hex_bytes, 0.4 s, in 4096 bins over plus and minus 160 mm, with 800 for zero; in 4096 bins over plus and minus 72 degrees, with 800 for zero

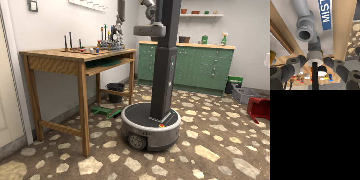R -225 70 1711, -26 87 -43, 81 -5 -58, 40, tips 0 -33 176, 30 98 175, 0 31 178, -30 102 174. Base. Camera 999, 1 32 95, 100 -5 0

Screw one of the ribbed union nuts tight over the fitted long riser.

7EB7DD8045D5826448BA08008008008008B077C80081080180089A789800800800
